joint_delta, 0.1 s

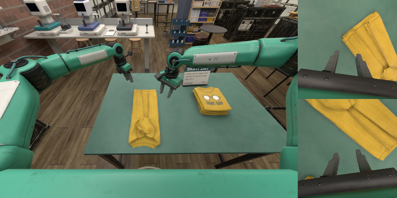R joints 108 32 -110 105 -72 71 -72, 544 -93 155, -6 12 -99, 65 76 5, 41. L joints 92 29 -95 73 105 -78 -3, 707 135 127, -4 -25 -97, -70 -68 20, 41. Torso joints 589. Base. Head 0 49. Camera 135 0 577, 66 0 -75, 0 -100 0

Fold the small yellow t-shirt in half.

R478495506442517488525500 L495492506489498492438500 B500500500
